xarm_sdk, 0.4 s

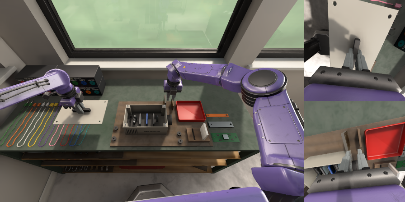R 609 -168 134, 1 0 -100, -10 -100 0, 22. L 537 320 179, 0 0 -100, 100 -9 0, 13. Base. Head -6 52. Camera 126 -6 727, 62 -6 -78, -10 -100 0
right.set_servo_cartesian([608.8, -168.4, 133.6, -180.0, -0.6, -5.5])
right.set_gripper_position(198)
left.set_servo_cartesian([537.4, 319.6, 179.3, -180.0, 0.1, 84.7])
left.set_gripper_position(121)
base.move(0.0, 0.0, 0.0)
head.move(-5.7, 51.5)

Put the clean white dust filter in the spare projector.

right.set_servo_cartesian([519.3, -239.1, 139.8, -179.8, -0.3, -5.5])
left.set_servo_cartesian([537.1, 318.9, 180.4, -180.0, 0.0, 84.7])
left.set_gripper_position(67)
